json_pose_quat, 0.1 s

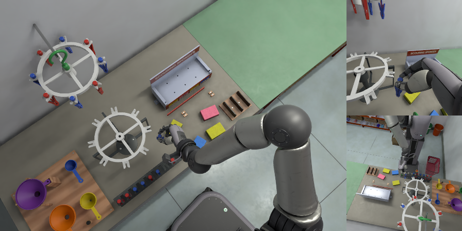R 501 -96 193, 48 45 -76, 69 -73 0, 2, tips 12 29 105, 13 51 106, 6 37 58, -8 34 51. Base. Camera 331 9 1092, 21 -20 -96, -70 -72 0
{"arm": {"position": [0.501, -0.096, 0.193], "rotation": [0.130, -0.871, -0.345, -0.324], "gripper": 0.002, "thumb": [0.012, 0.029, 0.105], "index": [0.013, 0.051, 0.106], "middle": [0.006, 0.037, 0.058], "ring": [-0.008, 0.034, 0.051]}, "base": [0.000, 0.000, 0.000]}

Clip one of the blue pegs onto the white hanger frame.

{"arm": {"position": [0.528, -0.112, 0.192], "rotation": [0.156, -0.835, -0.424, -0.313], "gripper": 0.000, "thumb": [0.014, 0.035, 0.103], "index": [0.014, 0.046, 0.104], "middle": [0.006, 0.037, 0.057]}}
